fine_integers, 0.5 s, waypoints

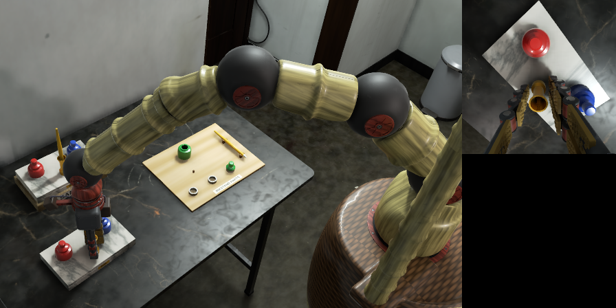R 520 521 803, 0 1 -100, 86 -52 0, 32. Base. Camera -182 818 1899, 49 -50 -71, -63 -77 11
52031,52149,80286,-27299,-15441,-25,3226,0,0,0

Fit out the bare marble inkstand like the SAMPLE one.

52279,50601,90029,-27340,-15402,-1,3227,1,-3,1
